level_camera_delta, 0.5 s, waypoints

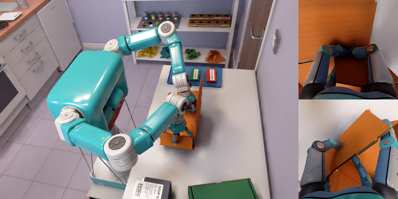R 32 873 612, -1 100 -5, 27 5 96, 30, tips 0 -27 122, 75 0 122, 0 17 121, -71 0 123. L 130 965 854, 26 96 -8, 86 -19 48, 3, tips 0 10 117, 8 0 115, 0 -7 115, -7 0 117. Base. Camera 973, -8 71 70, 99 11 0

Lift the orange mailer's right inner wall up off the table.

R502501503501499499596t500454500i499500501m500555501r498500499 L498515500500500501497t500492495i485500493m500513493r514500490 B500500500
